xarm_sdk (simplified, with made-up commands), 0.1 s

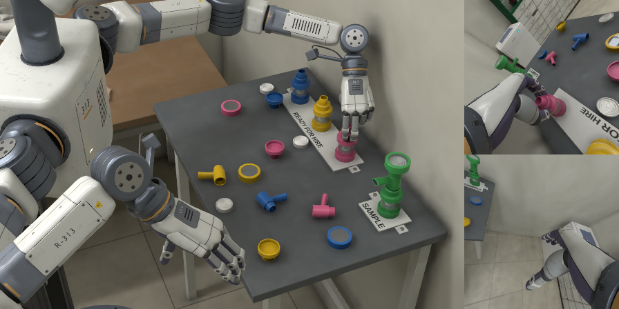R 399 -330 319, 0 0 -100, 100 0 0, 96, tips 15 -12 123, 21 106 124, 4 106 125, -13 107 122, -28 104 102. L 641 320 88, 4 -3 -100, -12 99 -3, 28, tips 15 -24 124, 23 -67 125, 6 -67 125, -11 -43 56, -22 -42 51. Base. Camera 561 -1046 1186, -11 74 -66, 99 14 -1
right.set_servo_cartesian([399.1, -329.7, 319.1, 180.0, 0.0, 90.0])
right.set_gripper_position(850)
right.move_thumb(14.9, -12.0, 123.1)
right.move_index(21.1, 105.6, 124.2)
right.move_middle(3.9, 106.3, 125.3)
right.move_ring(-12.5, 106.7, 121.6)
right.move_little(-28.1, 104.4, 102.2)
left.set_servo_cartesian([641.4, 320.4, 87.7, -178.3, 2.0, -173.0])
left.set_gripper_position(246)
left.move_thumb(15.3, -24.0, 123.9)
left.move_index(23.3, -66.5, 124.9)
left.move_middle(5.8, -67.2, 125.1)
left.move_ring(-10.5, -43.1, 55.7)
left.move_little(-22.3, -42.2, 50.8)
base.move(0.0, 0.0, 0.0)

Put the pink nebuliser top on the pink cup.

right.set_servo_cartesian([399.8, -329.9, 318.8, 180.0, 0.0, 90.0])
left.set_servo_cartesian([642.2, 321.1, 88.2, -178.5, 1.8, -173.0])
left.set_gripper_position(116)
left.move_thumb(14.8, -31.5, 122.4)
left.move_index(22.8, -63.0, 123.9)
left.move_middle(5.8, -63.2, 124.1)
left.move_ring(-10.7, -43.3, 55.5)
left.move_little(-21.9, -42.3, 50.9)
